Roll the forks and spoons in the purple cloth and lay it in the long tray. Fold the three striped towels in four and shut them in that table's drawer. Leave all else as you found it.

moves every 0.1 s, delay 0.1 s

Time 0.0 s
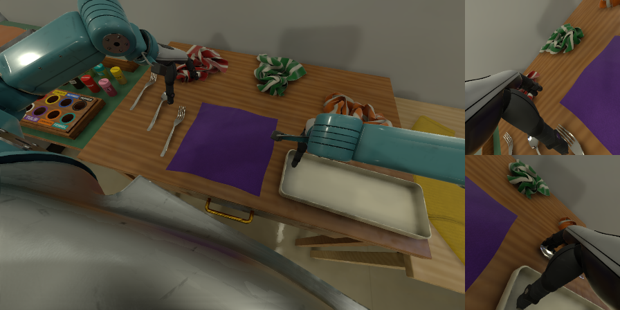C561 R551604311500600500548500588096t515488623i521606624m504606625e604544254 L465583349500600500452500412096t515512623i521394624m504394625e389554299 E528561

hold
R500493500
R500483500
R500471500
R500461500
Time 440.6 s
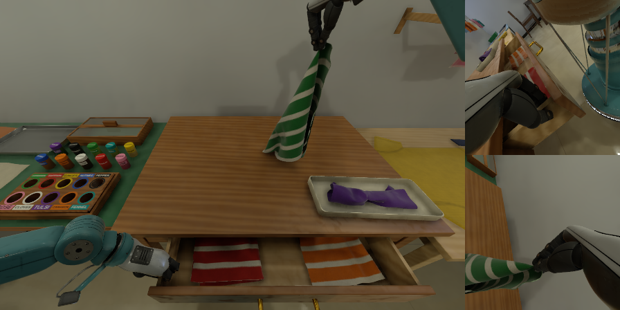C542 R554518365528590534445486582000t514545625i521550626m503548626e592523290 L455633277501600500400501500005t515462624i522443625m505442624e372563245 E500542

B490500501
B490500501
B491501500
B492501500
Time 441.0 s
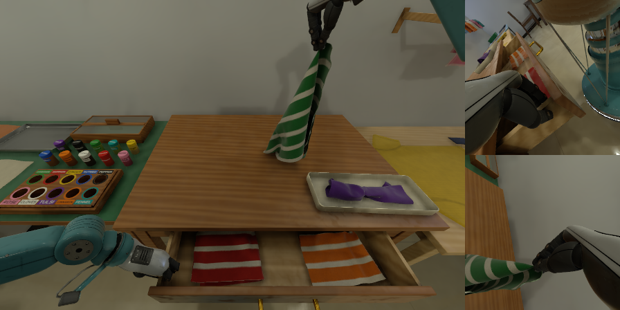C542 R554518365528590534445486582000t514545625i521550626m503548626e592523290 L455633277501600500400501500005t515462624i522443625m505442624e373563245 E500542

B493500500
B494500500
B495500500
B496500500
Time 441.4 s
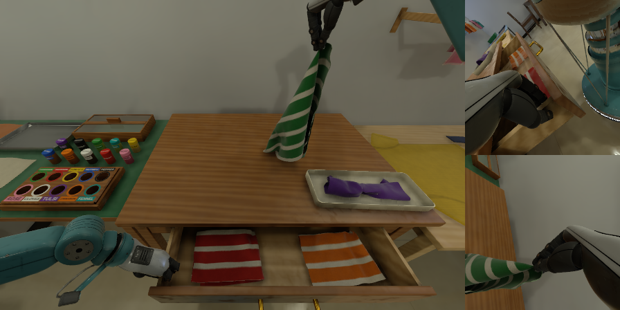C542 R554518365528590534445486582000t514545625i521550626m503548626e592523290 L455633277501600500400501500005t515462624i522443625m505442625e372563245 E500542

B497500500
hold
hold
B498500500
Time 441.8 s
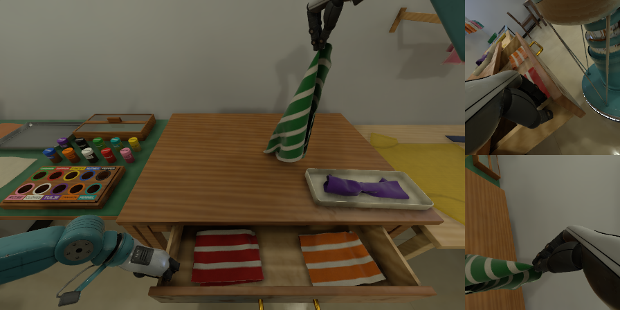C542 R554518365528590534445486582000t514545625i521550626m503548626e592523289 L455633277501600500400501500005t515462624i522443625m505442625e373563245 E500542

B496500500
B495500500
B494500500
B492500500
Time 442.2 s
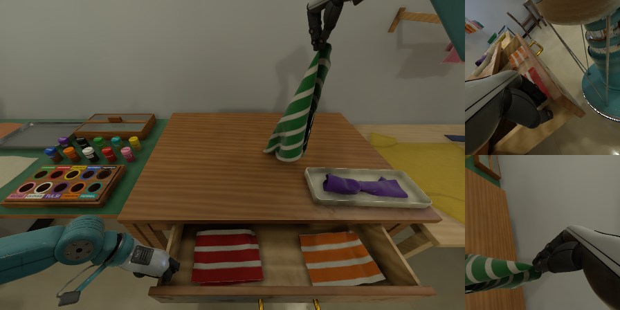C542 R554518365528590534445486582000t514545625i521550626m503548626e592523290 L455633277501600500400501500005t515462624i522443625m505442625e373563245 E500542

B491500500
Lt504480492m500506497 B490500500
B490500500
B490500500
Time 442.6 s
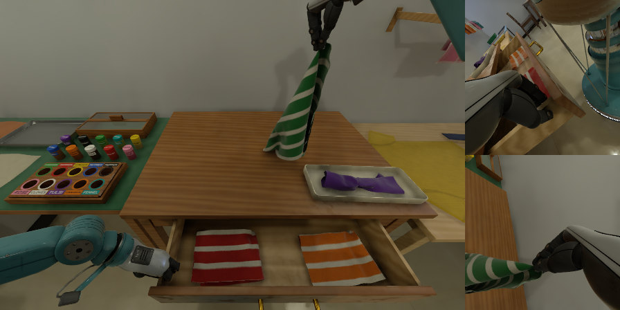C542 R554518365528590534445486582000t514545625i521550626m503548626e592523290 L455633277501600500400501500005t516462624i522443625m505442624e373563245 E500542

B490500500
B491500500
B492500500
B492500500
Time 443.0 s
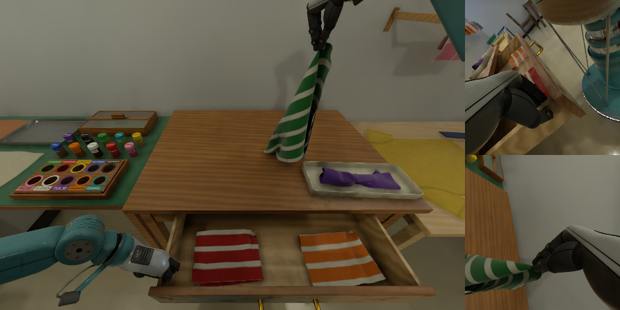C542 R554518365528590534445486582000t514545625i521550626m503548626e592523290 L455633277501600500400501500005t516462624i522443625m505442624e373563245 E500542

B493500500
B495500500
B497500500
hold
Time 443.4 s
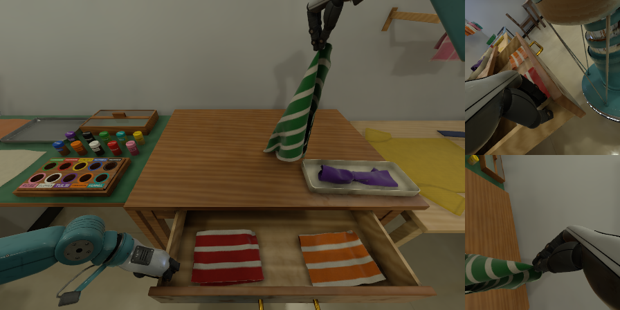C542 R554518365528590534445486582000t514545625i521550626m503548626e592523290 L455633277501600500400501500005t516462624i522443625m505442624e373563245 E500542

hold
hold
L500500500500500500500
hold
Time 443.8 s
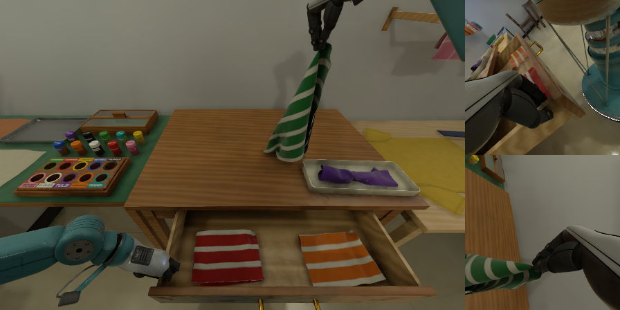C542 R554518365528590534445486582000t514545625i521550626m503548626e592523289 L455633276501600500400501500005t516462624i522443625m505442624e373563245 E500542

hold
hold
hold
hold
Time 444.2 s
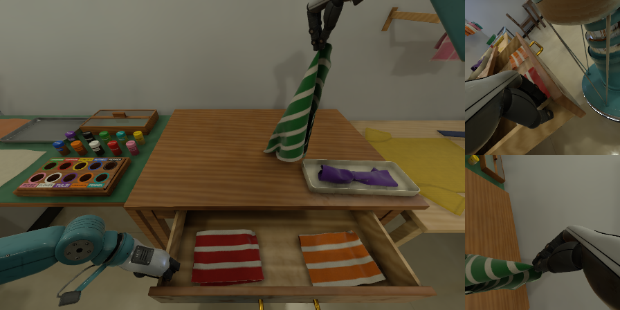C542 R554518365528590534445486582000t514545625i521550626m503548626e592523289 L455633277501600500400501500005t516462624i522443625m505442624e373563245 E500542

hold
hold
hold
Lt502488496i499509497m500503499
Lt500499500i500501500m500501500
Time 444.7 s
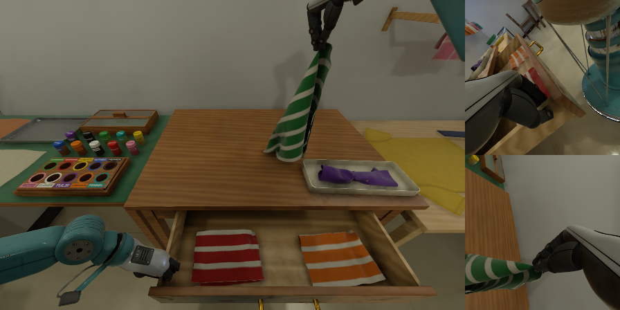C542 R554518365528590534445486582000t514545625i521550626m503548626e592523289 L455633277501600500400501500005t516462624i522443625m505442624e373563245 E500542

Lt500501500i500499500m500499500
Lt500501500i500499500m500498500
Lt500502500i500498500m500498500
Lt500502500i500498500m500497500
Lt500509500i500491499m500492500
Lt500513500i500488499m500488500
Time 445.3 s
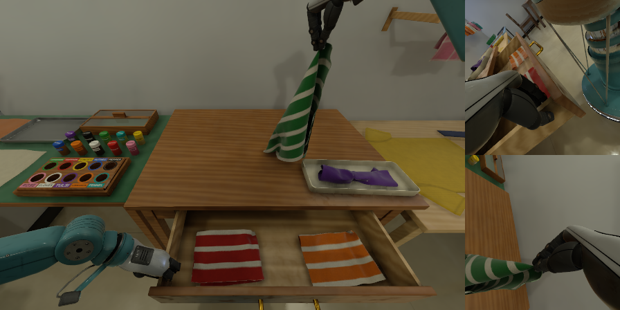C542 R554518365528590534445486582000t514545625i521550626m503548626e592523289 L455633277501600500400501500012t516466624i522439626m505438625e373563245 E500542

L500499500
Li499495500
Lm499499501
hold
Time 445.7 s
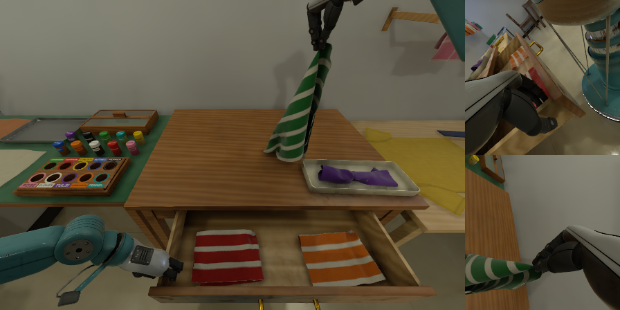C542 R554518365528590534445486582000t514545625i521550626m503548626e592523289 L455633277501600500400501500035t515478624i521428625m505427625e373563245 E500542

hold
hold
L500499500
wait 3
L500491500
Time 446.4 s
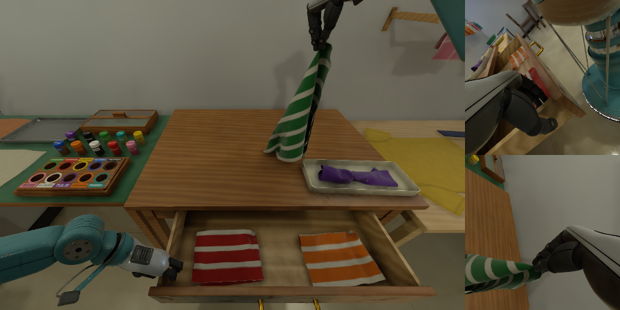C542 R554518365528590534445486582000t514545625i521550626m503548626e592523289 L455633277501600500400501500035t515478624i521428625m504428626e372563245 E500542

L500480500
L500471501
L500466504499498500500
L502466511497494500500
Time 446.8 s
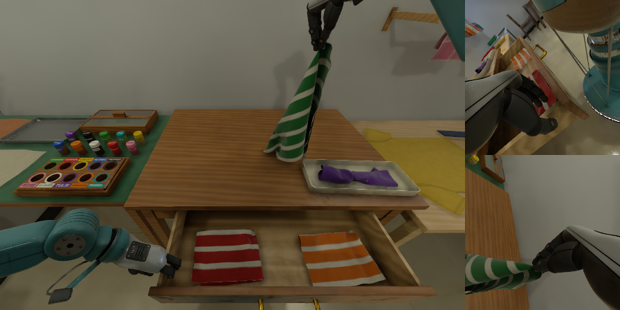C542 R554518365528590534445486582000t514545625i521550626m503548626e592523289 L455625277501600501400501500035t515478624i521428625m504428626e371560244 E500542

L504469519495490499500
L508472528494488499500
L510474535493487499500
L510477539494487500500
